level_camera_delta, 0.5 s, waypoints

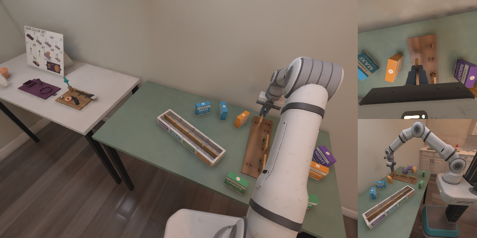R 446 656 635, 1 100 2, 88 0 -48, 7. Base. Camera 1588, 0 74 67, 100 0 0

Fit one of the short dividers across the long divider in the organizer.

R305484469502518498493 B500500500
